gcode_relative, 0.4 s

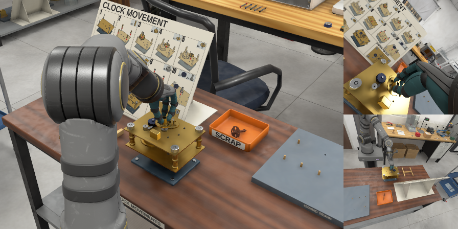R 457 221 142, 6 0 -100, 100 0 6, 5, tips 13 29 105, 21 47 106, 5 47 105. Base. Camera -143 -296 702, 63 52 -57, 63 -78 -1

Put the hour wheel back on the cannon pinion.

G91 G1 X-0.3 Y-0.2 Z-8.9 A0.0 B0.0 C0.0 S0.0
